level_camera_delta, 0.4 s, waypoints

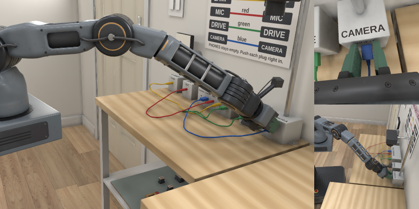R 339 350 859, 69 60 41, 51 0 -86, 24. Base. Camera 1207, 1 33 94, 100 -3 0

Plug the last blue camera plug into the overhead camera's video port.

R498496499499500501510 B500500500
